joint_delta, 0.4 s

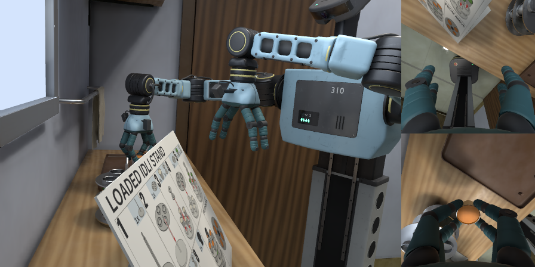R joints 72 74 -69 97 -95 94 21, 464 -405 129, 0 0 -100, -100 -3 0, 16, tips 19 -16 130, 19 17 130, -19 18 130, -19 -17 130. L joints 104 6 -85 87 -76 97 -8, 408 -58 246, 0 0 -100, 0 -100 0, 112, tips 19 66 131, 19 -66 131, -19 -66 131, -19 66 131. Torso joints 667. Base. Camera 1002 455 386, -67 -72 -17, -74 67 7

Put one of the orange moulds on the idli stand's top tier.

R611322493402498601573485t500507498i500487495m500488496r500513495 L501500501500501501500500 T498 B500500500
